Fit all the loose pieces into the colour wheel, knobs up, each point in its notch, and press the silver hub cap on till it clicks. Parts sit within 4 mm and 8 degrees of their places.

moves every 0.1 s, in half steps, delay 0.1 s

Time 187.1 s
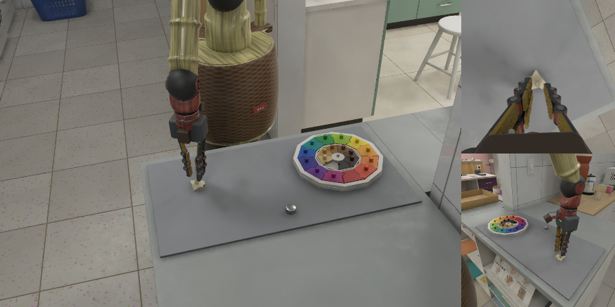C537 R462716516500600500404500528022e474563578

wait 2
R502496504
hold
R502496504
hold
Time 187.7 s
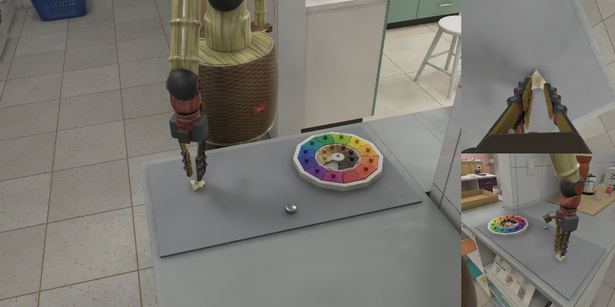C537 R463716516500600500404500528022e474563578

hold
R501502504
R501510504
R501520504
R500524502500500500485
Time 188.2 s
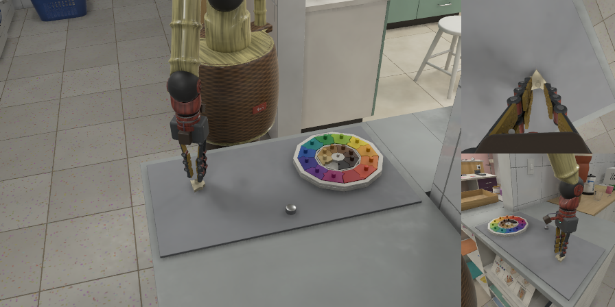C537 R463718517500600500404500528022e474564577

R500520502
R500510502
R501502504498500500500
R501498504
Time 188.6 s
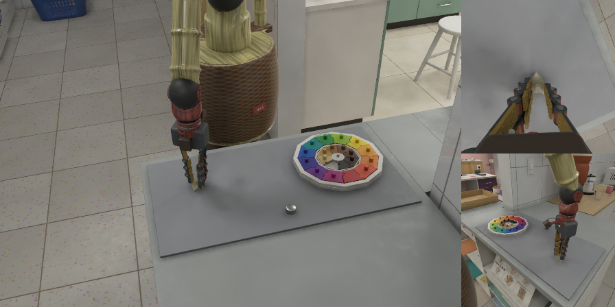C537 R463722516500600500404500528020e474567575

hold
hold
hold
R501498504500500500496
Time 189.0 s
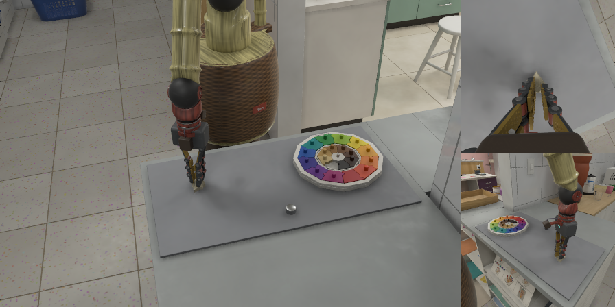C537 R463722516500600500404500528010e474567575

hold
hold
R501486504
R502472504
R506446501
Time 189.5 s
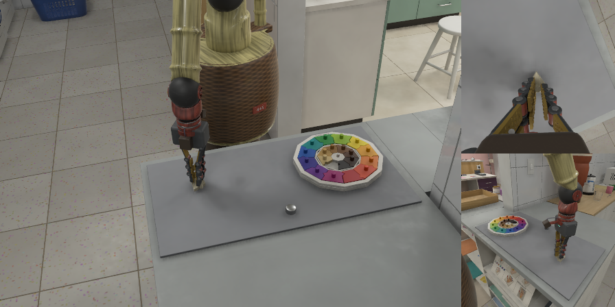C537 R463721517500600500404500528009e474566575

R514430502500498500500
R537438505500492500500
R564460510502486500500
R592482511502480500500
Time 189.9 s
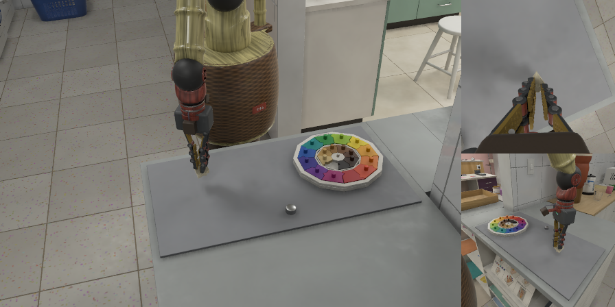C537 R468709517500600500403500524009e477559582

R612494512500476500500
R623498515500474498500
R625496516500474498500
R625496518500474498500
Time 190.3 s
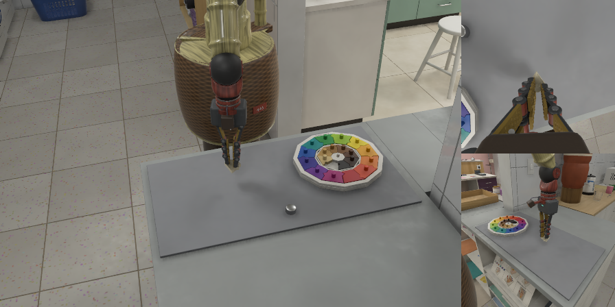C537 R492708519499600500400499507009e489556583

R627496518500474498500
R627496516499472496500
R627496514499472496500
R627496516500474498500
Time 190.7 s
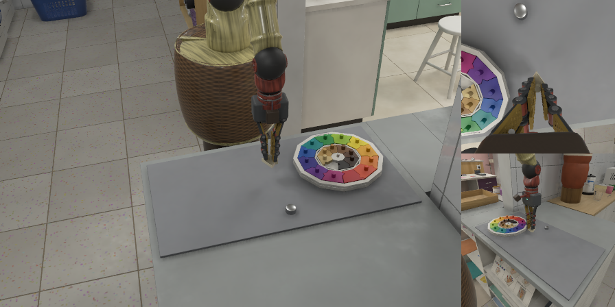C537 R519708523499600500401499487009e503556585

R627496516500474498500
R625498514500474498500
R619498515502474498500
R600500514501478496500
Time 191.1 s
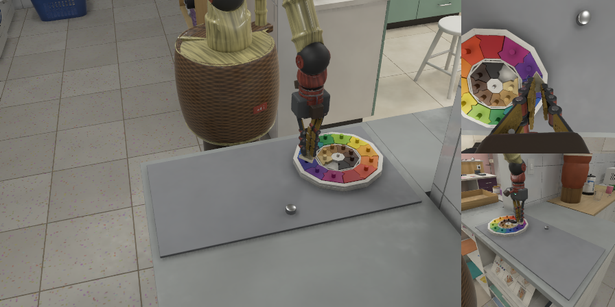C537 R545708525499600500405499469009e516558587

R576502509499484496500
R545510504499490496500
R520516501500494498500
R506520501
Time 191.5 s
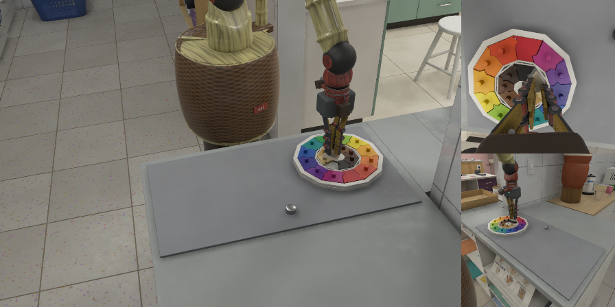C537 R560710527500600500409500459009e525561587

R500520500
R498514500
R498506500
hold
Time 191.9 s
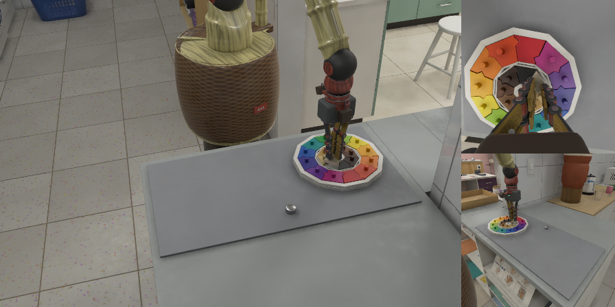C537 R560714527500600500409500458009e527564585

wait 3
R496498501
R494498501
hold
hold
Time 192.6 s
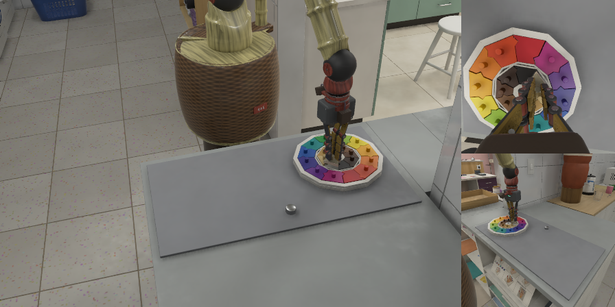C537 R560715527500600500409500458009e527564585

hold
R498498500
R498500500
R498502502500498500500
R498504502
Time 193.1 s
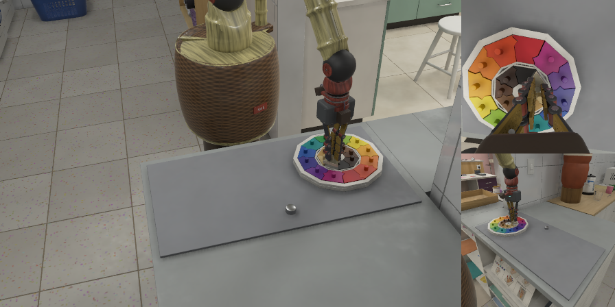C537 R560715527500600500409500458009e527564584

R498506502
R498506500
R498506500
R498506500
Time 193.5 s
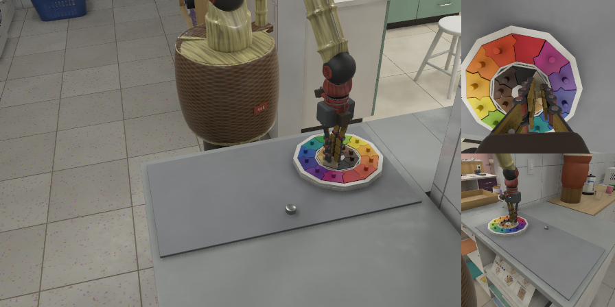C537 R560717527500600500410500457009e527566584

R498506502
R498506502
R498504502
hold
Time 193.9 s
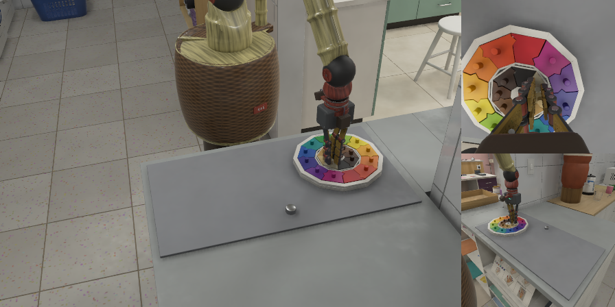C537 R560719527500600500410500457009e528567583

hold
R498496502500500500514
R498496500500500500512
hold
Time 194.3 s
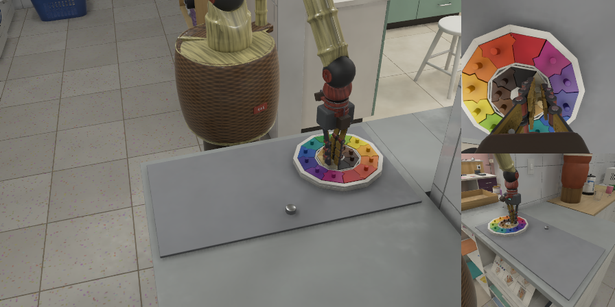C537 R560719527500600500410500457010e528567583

hold
R498498502
Re507498489
hold
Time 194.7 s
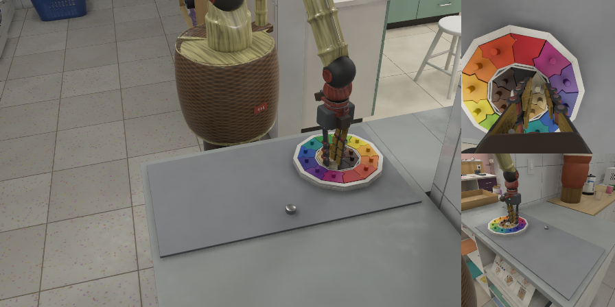C537 R560719527500600500410500457022e528567583

hold
hold
hold
R498490502
R496482501
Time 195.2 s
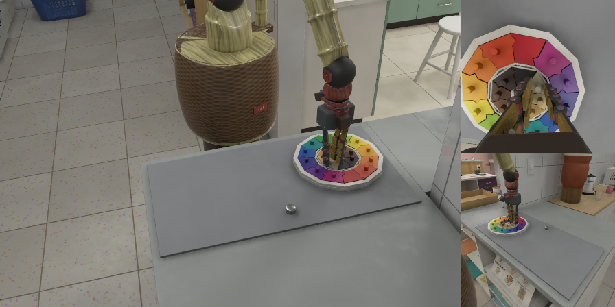C537 R560719527500600500410500457022e528567582

R494466497
R489456489500502500518
R474460471500506500500
R455474449500508500500
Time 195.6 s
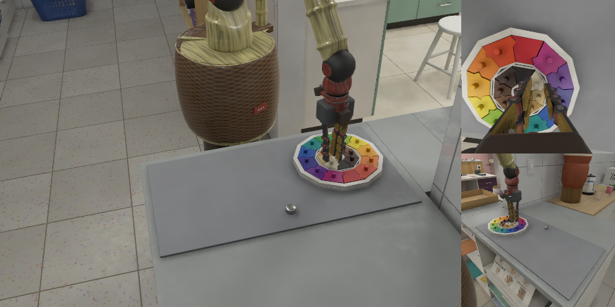C537 R559713526500600500409500458022e526563584

R436490425500512500500
R424496409500514500500
R415498402500514500500
R415496400498514500500
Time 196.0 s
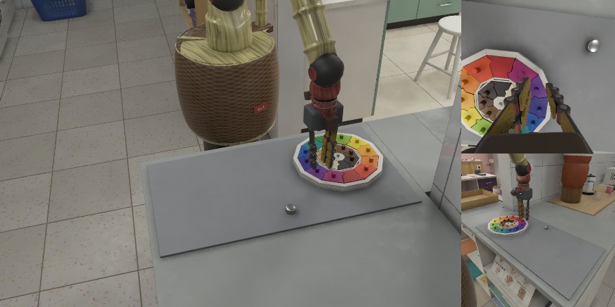C537 R547710511500600500406500465033e519565578

R420498409498514500500
R429502420498514500500
R448514442498510500500
R469522462498506502500
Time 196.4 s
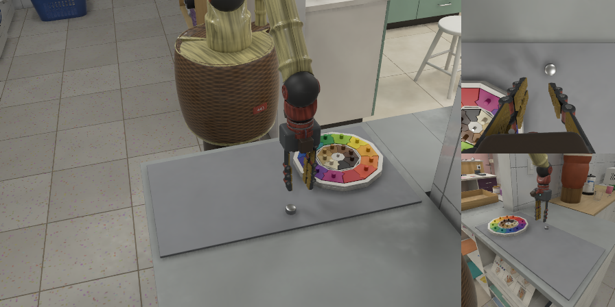C537 R530711491501600501403501475040e510572567

R486526484
R496524497
R501516504
R501506504
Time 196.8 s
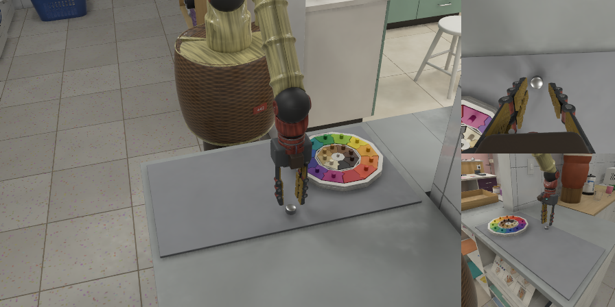C537 R526717485500600501403500478040e508578562

hold
hold
hold
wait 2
R503496506
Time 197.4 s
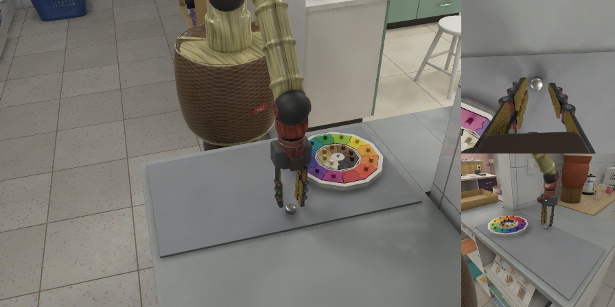C537 R526718486500600500403500478040e509579562

hold
R502496504
hold
hold
R501502504
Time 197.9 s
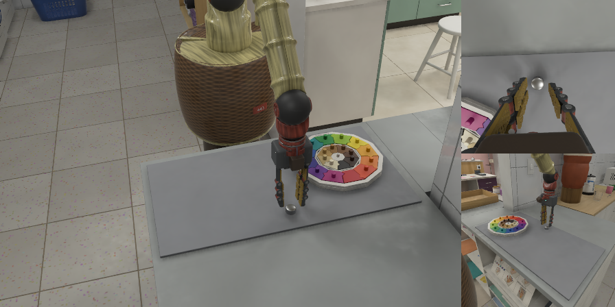C537 R526718486500600500403500478040e509579562

R501510504
R502518502
R502522502500500500476
R500520502
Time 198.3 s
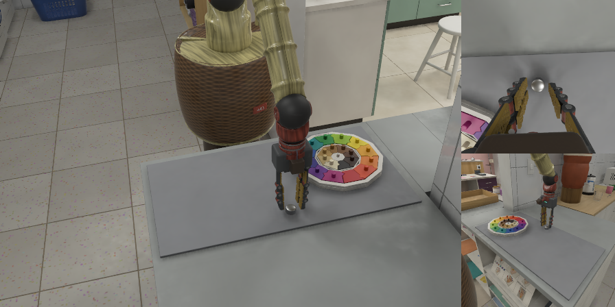C537 R527721486500600500403500478040e509580561

R501512504
R500502502
hold
hold
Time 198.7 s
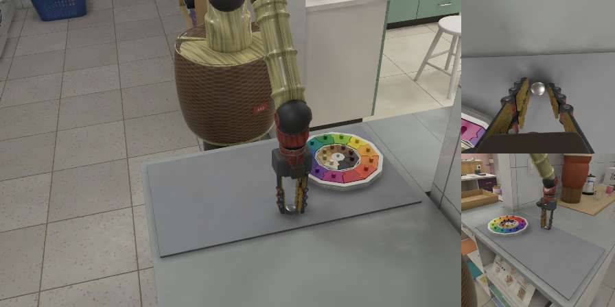C537 R527724486500600500403500478032e509583560

hold
hold
hold
R501486504
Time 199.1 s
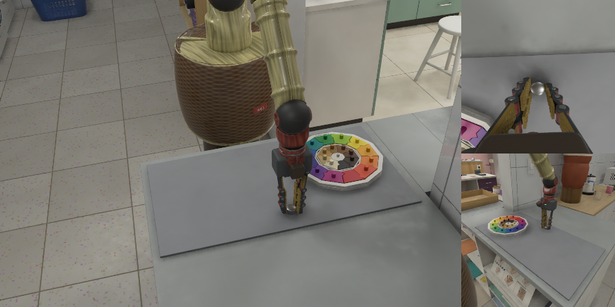C537 R527724486500600500403500478026e509583560

R501470504
R503446508498502500500
R510430517500506500500
R527438535500516500500
